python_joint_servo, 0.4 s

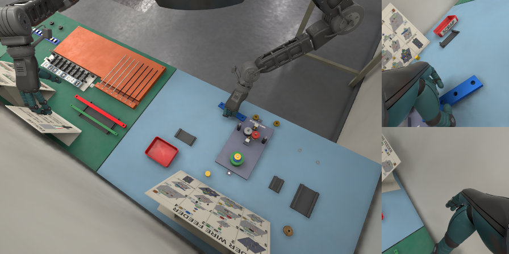R joints -30 59 47 129 66 -80 14, 405 -467 411, 0 0 -100, 100 0 0, 96, tips 15 -12 123, 21 106 124, 4 106 125, -13 107 122. L joints 4 53 -73 117 -16 -44 54, 250 139 20, 4 8 -100, -80 60 2, 24, tips 16 -20 106, 16 -74 108, 7 -44 74, -10 -40 66. Torso joints 526. Base. Camera 751 64 974, -40 -12 -91, -6 99 -10
right.servo_j([-0.530, 1.032, 0.822, 2.243, 1.158, -1.390, 0.246])
right.gripper.move(0.096)
right.move_thumb(0.015, -0.012, 0.123)
right.move_index(0.021, 0.106, 0.124)
right.move_middle(0.004, 0.106, 0.125)
right.move_ring(-0.013, 0.107, 0.122)
left.servo_j([0.065, 0.932, -1.277, 2.044, -0.281, -0.763, 0.936])
left.gripper.move(0.024)
left.move_thumb(0.016, -0.020, 0.106)
left.move_index(0.016, -0.074, 0.108)
left.move_middle(0.007, -0.044, 0.074)
left.move_ring(-0.010, -0.040, 0.066)
torso.move(0.526)
base.move(0.000, 0.000, 0.000)

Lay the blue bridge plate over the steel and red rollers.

left.servo_j([0.058, 0.912, -1.275, 2.005, -0.297, -0.742, 0.944])
left.gripper.move(0.025)
left.move_index(0.017, -0.074, 0.108)
